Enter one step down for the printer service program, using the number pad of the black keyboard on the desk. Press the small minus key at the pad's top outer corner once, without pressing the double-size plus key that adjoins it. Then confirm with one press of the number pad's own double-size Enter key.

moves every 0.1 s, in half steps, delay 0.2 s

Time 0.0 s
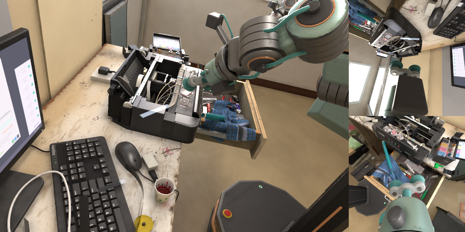C537 R605573503442575468436483575040e702491518 L527565369471577557410497457040e580470372

hold
L490504502497506503500e485506513
L476510504490516508500e463518532
L459518508484526510500e450526537
L444524512481530513500
R500500500 L435528512481530513500
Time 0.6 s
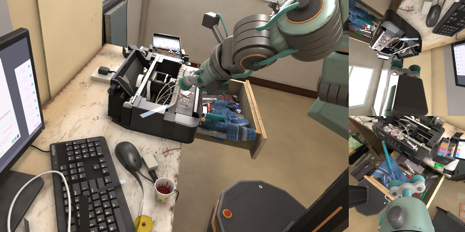C537 R605573502442575468436483575040e702491518 L524566369472579555407491465040e576472375

L435530512480530515500
L438530511478530514500
L436530510478530514500
L435532512480530515500
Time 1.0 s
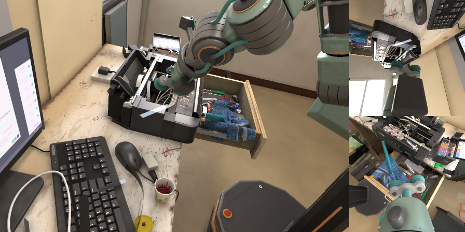C537 R605573502442575468436483575040e702491518 L510573372476584549403479488040e566479380

L436534510480530515500
L436534510480530515500
L438534511480530515500
L440534512480530515500
